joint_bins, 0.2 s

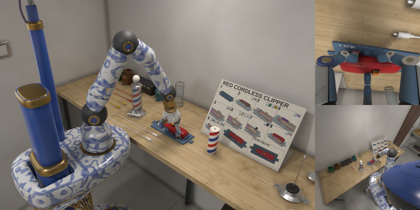R joints 30 20 11 131 10 19 -106, 434 -104 34, 23 5 -97, 22 97 10, 50, tips 0 -32 133, 29 17 134, -29 17 132. Torso joints 534. Base. Camera -370 -923 872, 55 65 -52, 77 -64 1

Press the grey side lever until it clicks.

128 126 128 128 128 130 128 99 128 127 129 128 128 128 128 128 128 128 128 128 128
